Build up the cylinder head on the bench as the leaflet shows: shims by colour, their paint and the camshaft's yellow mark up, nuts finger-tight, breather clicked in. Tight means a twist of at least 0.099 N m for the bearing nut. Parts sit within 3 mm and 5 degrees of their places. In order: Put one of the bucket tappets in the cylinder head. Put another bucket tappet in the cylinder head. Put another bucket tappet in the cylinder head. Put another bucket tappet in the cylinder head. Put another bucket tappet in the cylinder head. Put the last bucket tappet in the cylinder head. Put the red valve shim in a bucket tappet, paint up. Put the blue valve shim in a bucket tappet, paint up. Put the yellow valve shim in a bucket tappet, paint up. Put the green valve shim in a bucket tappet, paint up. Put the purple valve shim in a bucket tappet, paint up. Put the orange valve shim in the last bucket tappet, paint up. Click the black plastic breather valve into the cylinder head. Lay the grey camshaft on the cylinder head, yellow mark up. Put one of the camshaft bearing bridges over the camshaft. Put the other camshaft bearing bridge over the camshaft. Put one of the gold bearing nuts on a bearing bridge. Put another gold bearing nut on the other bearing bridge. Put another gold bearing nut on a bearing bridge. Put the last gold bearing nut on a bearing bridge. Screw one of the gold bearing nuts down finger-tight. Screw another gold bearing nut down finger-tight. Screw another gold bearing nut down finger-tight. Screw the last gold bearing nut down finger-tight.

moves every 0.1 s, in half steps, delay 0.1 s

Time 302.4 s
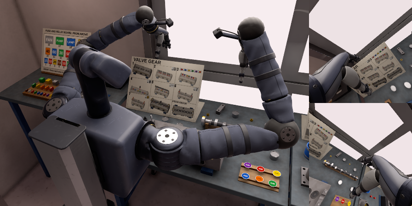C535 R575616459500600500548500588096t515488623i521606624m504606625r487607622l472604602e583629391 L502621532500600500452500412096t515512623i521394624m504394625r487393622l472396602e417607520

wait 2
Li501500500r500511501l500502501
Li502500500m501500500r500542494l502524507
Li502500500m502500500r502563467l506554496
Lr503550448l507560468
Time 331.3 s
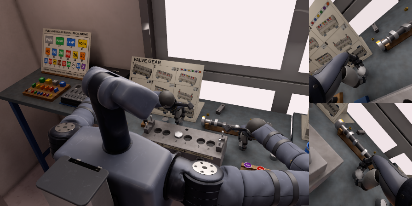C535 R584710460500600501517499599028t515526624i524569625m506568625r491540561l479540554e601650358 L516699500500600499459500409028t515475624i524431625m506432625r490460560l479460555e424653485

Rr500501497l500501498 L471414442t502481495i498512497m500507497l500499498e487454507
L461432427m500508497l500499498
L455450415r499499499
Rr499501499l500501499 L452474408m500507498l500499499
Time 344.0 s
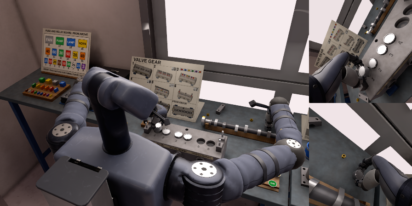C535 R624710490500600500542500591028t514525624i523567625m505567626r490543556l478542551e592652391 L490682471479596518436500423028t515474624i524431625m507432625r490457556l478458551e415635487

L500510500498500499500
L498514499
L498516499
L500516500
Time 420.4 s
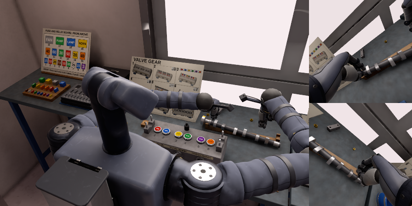C535 R605692468496599488544513589000t518552618i524557624m505548620r490543556l478542551e601641371 L557692490507599514459516410000t515458624i524447626m506448626r490460566l479461560e462647474

R499496502t497480504i500506501m501514504 L497498500l501500497
R502490501t498476502i501514500m501519501 L497490500t501491497i499504499m500504498r500500497l501499497
R504488498t499478501i500517500m500520500 L502482501t501496499i500502499m500501499r500500498l501500498
R511506496502508507500t500486500m500513500 L510486503t500505500i501495500m500494500r500500499l501500500
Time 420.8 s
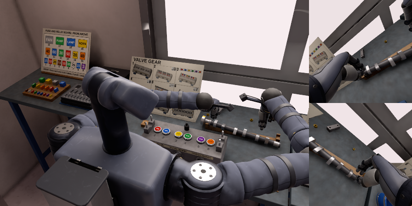C535 R606691468496599488544513589015t515532624i525563626m506561625r490540566l479539560e601641371 L556691490507599514458516410000t515454623i523447625m506449625r490460563l479460557e462647474

R516526492503514512500t500494500i499505499 L518498503502502501500t500518501i501485501m500484501r500500502l500500502
R516538492503510510500 L522506504502508504500t500525501i501482501m500480501r500499503l500500502
R514536495502506504500 L525510504502512507500t500521501i500484500m500484501r500500502
R507520498 L524512506502512507500i499492499m500492500r500500502l500500501
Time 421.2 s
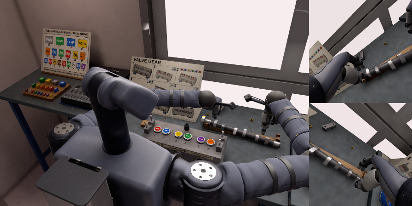C535 R608695466490599490549514586040t515519624i524574625m506574625r490540566l479539560e601643370 L560690491506599515456516412021t515470624i524434626m506434626r490460564l479460558e465646472

L522514504501512506500l500501501
L518516503
L514516501502502501500
L509510502
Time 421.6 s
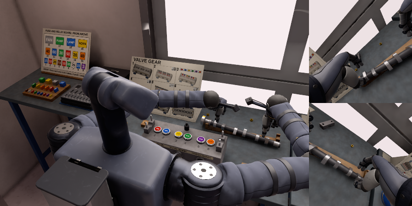C535 R609698466489599490550514586040t515519624i524574625m506574625r490540566l479539560e601644369 L564693492503599515449514415040t515481625i524426625m506426626r490460566l479461559e469646469

hold
hold
hold
hold
R499516502 L499516502e500502500
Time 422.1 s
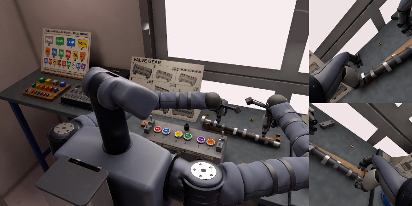C535 R609697466489599490550514586040t515519624i524574625m506574625r490540566l479539560e601644369 L566694492503599515449515415040t515481625i523426625m506426626r490460566l479461559e470647468

R498532503502500501500 L498536503498500499500e497512500
R496546505 L496548505
R496550505e497512510 L495552504
R499540502 L497544500
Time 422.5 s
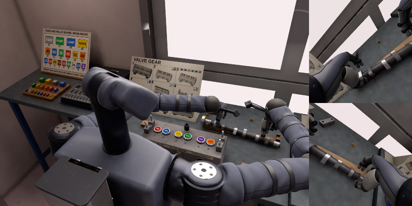C535 R609703467488599491550514586040t515519624i524574625m506574625r490540566l479539560e600646370 L565701493503599515449514415040t515481625i523426625m506426626r490460566l479461559e470650468

R498528499t500505500i500496500m500496500 L500530500t500494500i500503501m500505500
R498516499500500500500t500506500i500495500m500495500 L500516497t500493500i500504501m500501500
R500506500i500495500m500495500 L500506500t500493500i500505500
Rt500505500i500495500m500495500 L499502502t500494500i500507500
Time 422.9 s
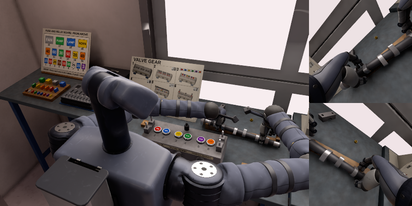C535 R609710467488599491550514586034t515523624i524572625m506571625r490540566l479539560e600648371 L565708492503599515449514415033t515477625i523428626m506428626r490460566l479461559e470653467

R497500500t500504500i500495500m500495500 Lt500495500i500507500
Rt500504500i500495500m500495500 Lt500495500i500506500
Rt500504500i500495500m500495500 Lt500495500i500505500
Rt500499500i500494500m500500499 Lt500494498i500505498m500504499
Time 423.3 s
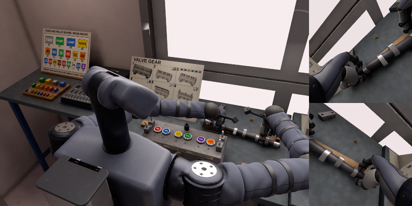C535 R609710467488599491550514586024t515527625i524566626m506565626r490540566l479539560e600648371 L565708493503599515449514415025t515471625i524435626m506427626r490460566l479461559e470653467

Ri500494500 Lt501482493i499511496m500510497r500500498l500499498
Rt500503499i500498499m500498499 Lt503471488i497517494m500515495r500500497l501500497
Rt501517496i499494498m500492498r500500499l500501499 Lt504468486i497519493m500513495l501500497
Rt503529490i498489495m499486495r500500497l501500497 Lt504471488i497518494m499508497r500500497l501500498
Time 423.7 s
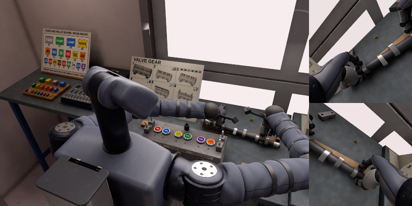C535 R609710467488599491550514586023t515526625i524562626m506565625r490540566l479539560e600648371 L565708493503599515449514415019t515468624i524436626m506433624r490460564l479461557e470653467

Rt503531489i498486495m499486495l501500497 Lt503478492i498515495m499503499r500500497l500500498
Rt503524492i499488496m499489496r500500497l501500497 Ll500500498
Rr500500497l501500497 Lr500500497l500500498
R500488500 L499486502m500504499l500499498
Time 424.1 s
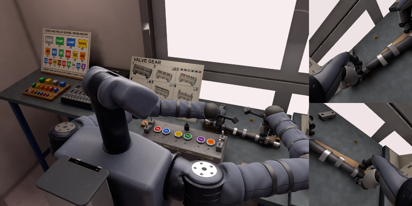C535 R608711467488599491550514586018t515529624i523562625m506562625r490540563l479539557e600648371 L565708493503599515449514415018t515468624i523436626m506434624r491460561l479461555e470653467

R500470500r500500497l500500498 L499468502r499499497l500499498
R490450497t503525491i498487496m499488495l500500498 L490448497t504476490i498517494m499505498
R472434491t503528489i498485494m499486493r500501497 L472430491501498498500t504471488i498518494m499505498l500499499
R454424485501498498500t504531487i497483494m499484493l500501498 L452426483500498497500t504469486i498519493m499507497r500499499l500499499
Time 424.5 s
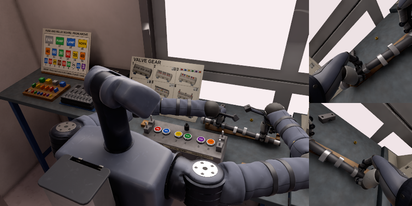C535 R608707467488599490550514586018t515529624i524563626m507563625r490540559l479539554e600646370 L565705493502599514449514415018t515469624i523436626m506434624r490459558l479460552e469652468

R441426482501496498500t504532486i497483493m499484492r500501498 L437424477500498497500t505468485i498520492m499508496e448466541
R433434481502496497500 L430428476502496497500r500499499l500499499e441466540
R431440482r500501499l500501499e503476490 L428434475r500499499e446470534
R429440481501498498500 L427440474501498498500e444476530
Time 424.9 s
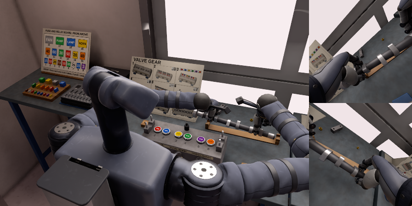C535 R597693464490599491548513587018t515530624i523563625m507563625r490541557l479540552e601642366 L553691489504599515451515414018t515468624i525436626m506434624r490458557l478458551e458646476

R427440479501496498500 L425440473500498497500e444474527
R426444478500496497500m498483492r500501499l500501500 L422442473500496497500e447474522
R425444480501496496500 L422444473501496498500e447476520
R425446480 L422446473501496498500e445474518
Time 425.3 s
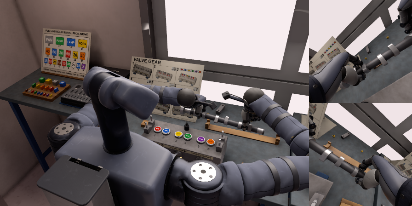C535 R582681460492599492547511588018t515530624i522563625m506563625r490542556l478541551e602638366 L537680484506599516453517413018t515468624i525436626m506434623r490458556l478458551e446641482

R426450478501498498500 L421448472501496498500e447472517
R424452477501496498500 L421450472501498498500
R422454477501496498500 L418454472501498498500
R419458478501498498500 L416458471502496497500e441484510
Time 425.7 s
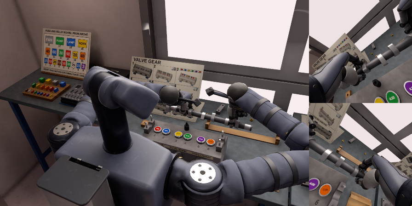C535 R566672455494600493544509589018t514530624i522563625m505563625r490542556l478542551e601634369 L521671478507598517455519413018t515468624i525436626m506434623r490458556l478458551e434636485

R419464478500498497500 L416464471i496521492m499508498r500499500e440462506
R420478479500498497500 L416478471500496497500e435452503
R423496479501498498500 L420496473e437456497
R439514481501498498500 L437514477500498500500e454482497
